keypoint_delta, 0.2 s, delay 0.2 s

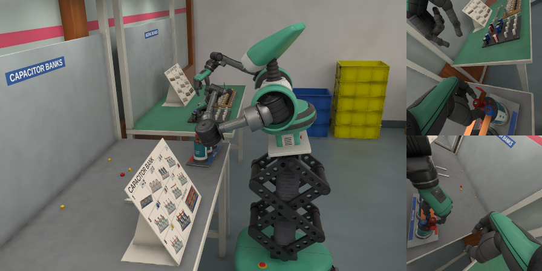R -21 503 1985, -2 100 -1, -86 -2 -50, 17, tips 15 25 124, 15 69 126, 6 44 74, -10 40 66, -21 39 59. L 6 626 1856, 1 100 1, 57 0 -82, 11, tips 14 -30 124, 16 -67 124, 7 -44 70, -9 -41 62, -22 -40 56. Base. Camera 784, -1 36 93, 100 3 0

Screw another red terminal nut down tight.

R500500500504500502496500498t500500500i500500500m500500500r500500500l500501500 L500500500494499509506499491t498483496i504516496m500500500r500500500l500500500 B500500500
